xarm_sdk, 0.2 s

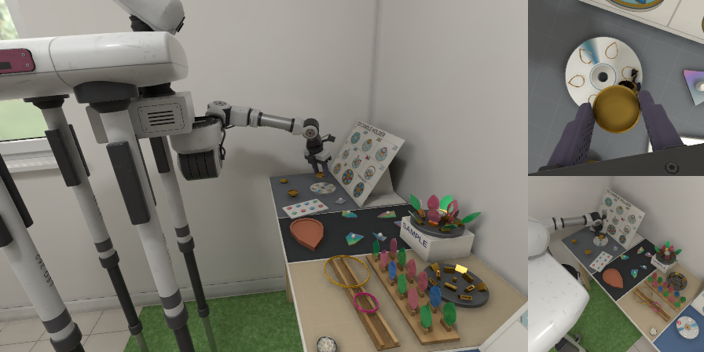R 716 308 103, 27 18 -95, 44 -90 -4, 45. Base. Camera 299 -702 546, 14 91 -38, 98 -19 -9
arm.set_servo_cartesian([716.1, 308.1, 103.0, -177.5, -18.9, 25.2])
arm.set_gripper_position(349)
base.move(0.0, 0.0, 0.0)

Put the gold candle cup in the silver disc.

arm.set_servo_cartesian([723.4, 337.3, 73.2, -179.0, -19.5, 32.5])
arm.set_gripper_position(272)
base.move(-0.1, -0.1, 0.0)
